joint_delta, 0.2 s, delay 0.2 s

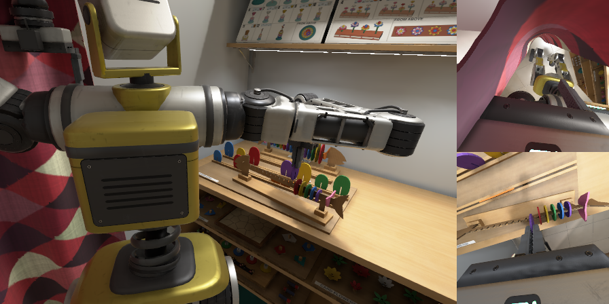R joints 102 112 -101 126 -94 92 71, 243 -455 172, 0 0 -100, -84 -55 0, 3. L joints 17 133 36 130 157 -94 52, 186 212 433, 0 0 -100, 0 -100 0, 110. Torso joints 441. Base. Camera -441 -54 520, 90 -21 -38, -21 -98 3

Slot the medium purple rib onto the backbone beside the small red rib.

R483499474497481462501497 B500500500
